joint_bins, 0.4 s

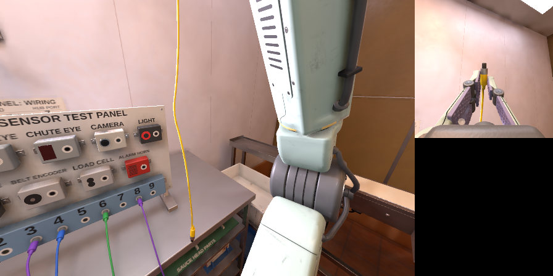R joints 64 119 -8 94 47 -76 32, 547 -115 1640, 88 -10 47, -12 -99 2, 13. Torso joints 583. Base. Head -22 19. Camera 242 -35 1354, 87 -36 -33, -38 -92 0

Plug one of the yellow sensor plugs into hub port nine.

128 128 128 128 128 128 128 0 128 82 168 128 128 128
